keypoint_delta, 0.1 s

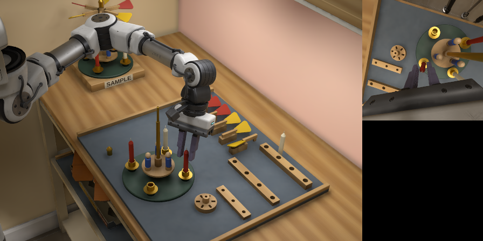R 32 862 997, -12 96 -24, -89 0 46, 22. Base. Camera 973, 1 60 80, 100 -2 0

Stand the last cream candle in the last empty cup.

R500479500 B500500500
